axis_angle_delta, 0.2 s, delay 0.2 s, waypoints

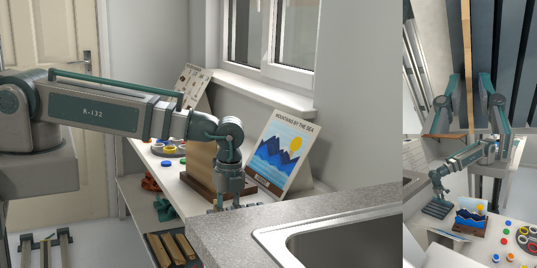R 497 -217 54, 0 0 -100, 100 -3 0, 22. Camera 101 -1089 562, 33 90 -28, 94 -35 0

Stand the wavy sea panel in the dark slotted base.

position: 0.0 0.0 -0.1; rotation: 0.07 -0.19 0.98 0.2; gripper: 0.0
